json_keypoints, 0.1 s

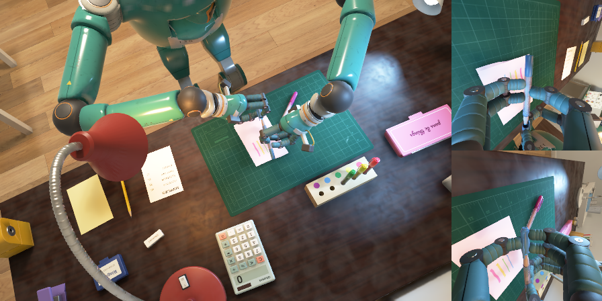R 511 54 809, 14 74 -66, 15 64 75, 5, tips 0 -13 128, 12 9 130, -12 9 130. L 600 25 805, -14 -65 -74, -15 -73 67, 4, tips 0 12 129, 12 -9 130, -12 -9 130. Base. Camera 889 -132 1619, -37 5 -93, 41 90 -11
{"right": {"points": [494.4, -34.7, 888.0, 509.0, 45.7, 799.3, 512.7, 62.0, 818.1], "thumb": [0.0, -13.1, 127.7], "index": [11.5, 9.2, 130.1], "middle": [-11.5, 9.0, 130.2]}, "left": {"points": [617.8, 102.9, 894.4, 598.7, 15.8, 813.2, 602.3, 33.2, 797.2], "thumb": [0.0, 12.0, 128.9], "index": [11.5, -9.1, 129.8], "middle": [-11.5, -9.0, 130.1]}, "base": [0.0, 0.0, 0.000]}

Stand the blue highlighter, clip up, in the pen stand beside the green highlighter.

{"right": {"points": [494.4, -34.6, 888.0, 509.5, 47.4, 801.2, 512.4, 60.3, 816.2], "thumb": [0.0, 1.6, 118.1], "index": [11.5, -4.8, 121.6], "middle": [-11.5, -5.1, 121.2]}, "left": {"points": [613.3, 103.0, 895.3, 594.1, 17.8, 812.5, 597.1, 32.4, 799.1], "thumb": [0.0, -3.4, 118.9], "index": [11.5, 5.8, 118.1], "middle": [-11.5, 4.5, 121.6]}, "base": [0.0, 0.1, 0.000]}
